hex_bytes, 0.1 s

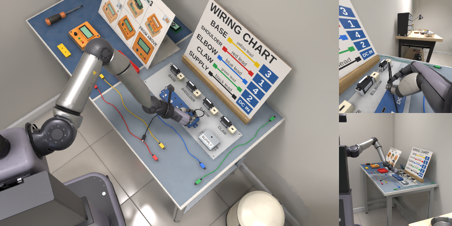R 124 1213 559, 57 66 48, 64 0 -77, 3, tips 14 28 104, 13 50 106, 6 37 56, -8 35 50. Base. Camera 1286, 2 91 42, 100 -2 0

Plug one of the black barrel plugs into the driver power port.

7D48028297E980C7E5FFF800800800800800800800800800800800800800800800
